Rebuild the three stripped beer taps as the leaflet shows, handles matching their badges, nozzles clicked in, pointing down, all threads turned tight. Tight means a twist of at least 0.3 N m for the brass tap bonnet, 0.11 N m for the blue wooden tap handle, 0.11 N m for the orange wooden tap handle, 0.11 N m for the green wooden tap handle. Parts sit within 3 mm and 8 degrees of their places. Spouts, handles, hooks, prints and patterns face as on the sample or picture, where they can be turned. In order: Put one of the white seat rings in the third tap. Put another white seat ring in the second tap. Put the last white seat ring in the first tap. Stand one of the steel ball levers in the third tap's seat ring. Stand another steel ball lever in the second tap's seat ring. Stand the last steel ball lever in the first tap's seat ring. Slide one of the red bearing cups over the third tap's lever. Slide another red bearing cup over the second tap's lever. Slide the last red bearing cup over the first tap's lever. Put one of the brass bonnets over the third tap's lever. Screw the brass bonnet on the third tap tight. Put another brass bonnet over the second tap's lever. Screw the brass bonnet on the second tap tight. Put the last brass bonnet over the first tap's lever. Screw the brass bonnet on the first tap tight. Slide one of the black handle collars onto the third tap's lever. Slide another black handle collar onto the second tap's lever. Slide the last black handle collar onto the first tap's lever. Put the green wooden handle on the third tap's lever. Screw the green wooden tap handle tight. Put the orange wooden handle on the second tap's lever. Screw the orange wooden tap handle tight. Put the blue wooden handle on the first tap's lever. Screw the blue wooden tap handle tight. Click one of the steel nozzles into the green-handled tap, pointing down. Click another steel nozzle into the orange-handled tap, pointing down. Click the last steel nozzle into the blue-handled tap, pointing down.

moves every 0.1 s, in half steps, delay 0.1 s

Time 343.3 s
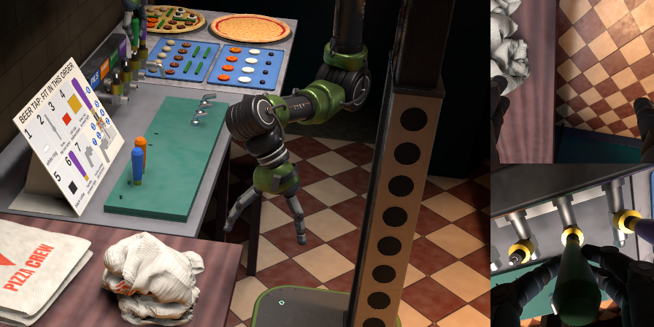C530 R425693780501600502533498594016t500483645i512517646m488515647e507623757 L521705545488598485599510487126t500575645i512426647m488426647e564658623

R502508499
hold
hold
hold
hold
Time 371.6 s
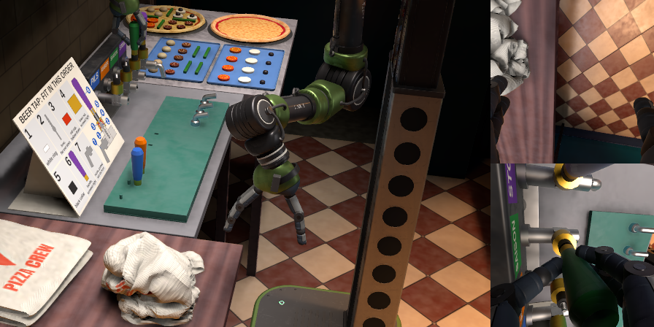C530 R424697781522598501598478503013t500484644i512512645m488517647e509629749 L521705545488598485599510487126t500575645i512426647m488426647e564658623

R503496501500470500500t500499500i500499500m500499500
R503496501499472498500t500499500i500501500m500501500
Rt500498500i500503500m500503500
Rt500497500i500504500m500504500
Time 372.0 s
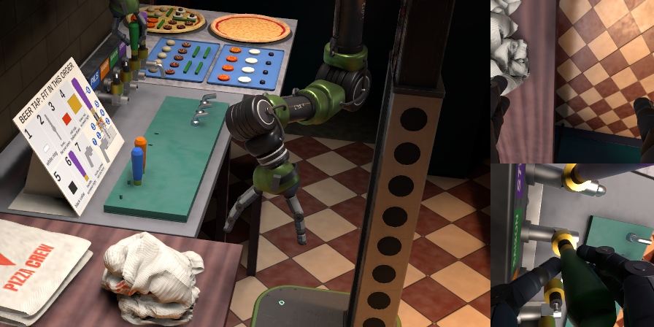C530 R424697781522597504596478517018t500481644i512514646m488519648e508628749 L521705545488598485599510487126t500575645i512426647m488426647e564658623

Ri500504500
hold
Ri500505500m500503499
Rt500499501m500502499
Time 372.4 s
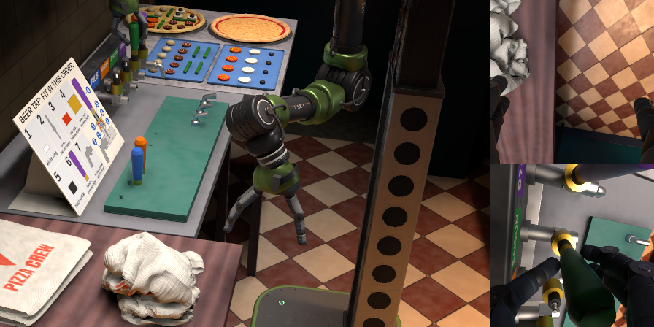C530 R424697781522597504596477517024t500479644i512518646m488522647e508628749 L521705545488598485599510487126t500575645i512426647m488426647e564658623

Rt500498501i500504501m500501499
Ri500503501
R504490499t500492501i500509501m500506500
R504478499
R504456499
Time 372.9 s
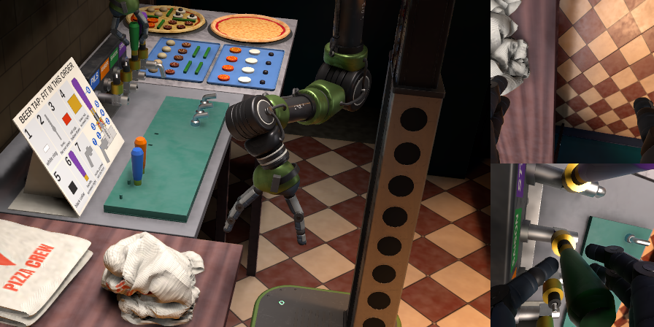C530 R424696781522597504596477517034t500474645i512525647m488525647e509628749 L521705545488598485599510487126t500575645i512426647m488426647e564658623

R504434499
R503424497
R504428492500498500500
R506446473501494502500
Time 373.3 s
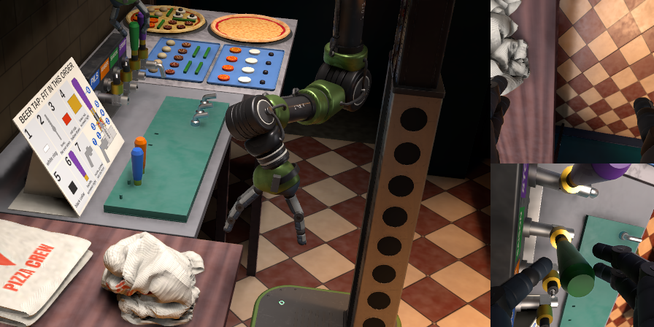C530 R424686781522597504596478517042t500470646i512529647m488529647e509629749 L521705545488598485599510487126t500575645i512426647m488426647e564658623

R511462444499490503500
R518480412497484503500
R522492386496480506500
R525504370496478506500
